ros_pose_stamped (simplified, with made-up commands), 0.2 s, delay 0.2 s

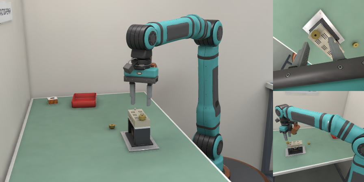R 486 450 1030, 1 0 -100, 91 -42 1, 46. Camera 649 1530 1359, -13 -96 -26, -99 14 0
pose: {position: {x: 0.4860, y: 0.4498, z: 1.0298}, orientation: {x: 0.843, y: 0.538, z: 0.003, w: 0.005}}
gripper: {position: 0.0457}

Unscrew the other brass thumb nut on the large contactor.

pose: {position: {x: 0.4823, y: 0.4574, z: 1.0121}, orientation: {x: 0.854, y: 0.521, z: 0.000, w: 0.001}}
